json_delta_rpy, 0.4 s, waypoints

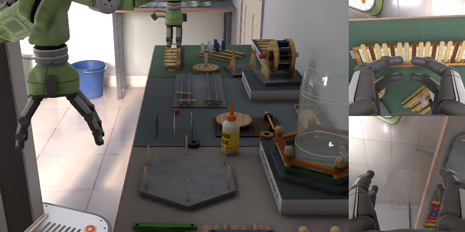R 462 -416 129, 0 0 -100, 89 45 0, 126, tips 18 -74 147, 18 74 147, -18 74 147, -18 -74 147. L 317 581 56, 0 1 -100, -28 96 1, 13, tips 19 14 130, 18 -15 131, -18 -14 131, -18 14 131. Base. Camera 951 -1078 503, -33 86 -39, 93 35 -1

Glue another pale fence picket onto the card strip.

{"right": {"position": {"x": -0.1, "y": -0.2, "z": -0.1}}, "left": {"position": {"x": 72.3, "y": -152.6, "z": 3.3}, "rotation": {"roll": -0.4, "pitch": -0.1, "yaw": -7.4}, "thumb": {"thumb_x": 0.0, "thumb_y": -0.4, "thumb_z": 0.0}, "index": {"index_x": 0.0, "index_y": 0.0, "index_z": -1.0}, "middle": {"middle_x": 0.0, "middle_y": -0.5, "middle_z": 0.1}, "ring": {"ring_x": 0.0, "ring_y": -0.3, "ring_z": -0.1}}, "base": {"forward": -0.1, "left": 0.1, "turn_left": 0.0}}
